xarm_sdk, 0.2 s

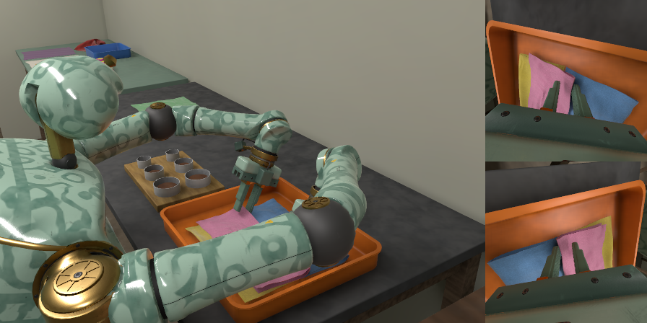R 568 -105 34, -43 0 -90, -90 0 43, 23. L 575 141 35, -44 -1 -90, 90 -2 -44, 24. Base. Camera 107 -717 606, 44 80 -41, 87 -49 -4
right.set_servo_cartesian([567.8, -105.4, 34.2, 154.3, -0.1, -90.2])
right.set_gripper_position(182)
left.set_servo_cartesian([574.8, 141.4, 35.3, -153.7, 0.9, 89.1])
left.set_gripper_position(188)
base.move(0.0, 0.0, 0.0)

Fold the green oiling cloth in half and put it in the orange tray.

right.set_servo_cartesian([568.4, -105.4, 37.5, 154.7, 0.1, -90.2])
left.set_servo_cartesian([575.4, 141.4, 38.5, -154.1, 0.7, 89.1])
base.move(0.0, -0.3, 0.0)
